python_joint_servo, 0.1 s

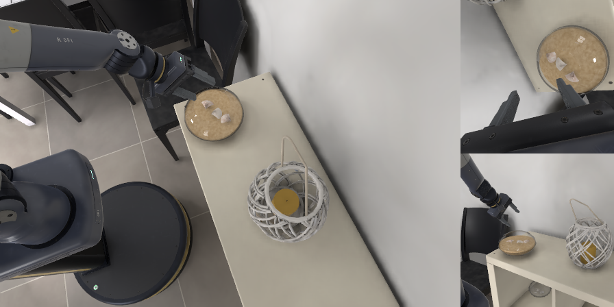R joints -28 33 100 -64 28 2, 559 160 196, 65 -13 -75, -73 15 -66, 70. Torso joints 505. Camera 511 -269 765, 9 36 -93, 93 -36 -5
arm.servo_j([-0.486, 0.571, 1.738, -1.109, 0.483, 0.036])
arm.gripper.move(0.070)
torso.move(0.505)

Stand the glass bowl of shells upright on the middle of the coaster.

finish()
